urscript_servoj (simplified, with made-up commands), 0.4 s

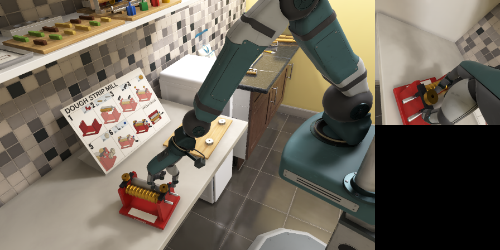R joints -50 29 120 -7 -1, 384 414 991, 1 0 -100, 62 78 1, 23, tips 15 20 124, 15 73 126, 7 43 73. Torso joints 722. Base. Camera -51 699 1585, 59 -55 -59, -72 -69 -8
servoj([-0.8783, 0.5063, 2.1004, -0.1172, -0.0229])
rq_move(193)
set_thumb([0.015, 0.020, 0.124])
set_index([0.015, 0.073, 0.126])
set_middle([0.007, 0.043, 0.073])
set_torso([0.722])
set_base([0.000, 0.000, 0.0000])

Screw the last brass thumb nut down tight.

servoj([-0.8578, 0.4419, 2.2123, -0.1571, -0.0153])
set_middle([0.007, 0.043, 0.075])
set_base([0.000, 0.000, -0.0002])
